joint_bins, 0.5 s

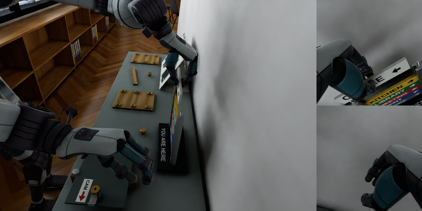R joints 15 105 -40 122 -24 -56 132, 579 -624 274, 59 -27 -76, 69 -32 65, 29, tips 21 33 153, 30 83 154, 6 83 155. L joints 95 -1 -79 77 44 -81 65, 755 -295 324, 1 -1 -100, -98 20 -2, 3, tips 22 -46 153, 30 -69 154, 5 -70 155. Torso joints 533. Base. Camera 554 -896 663, 17 79 -58, 98 -16 7

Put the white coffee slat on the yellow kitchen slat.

129 129 128 128 128 128 129 62 128 128 128 128 128 128 128 128 128 135 122 115 120 134 138 137 0 128 128 128 128 128 128 128 128 128 127 128 128 128
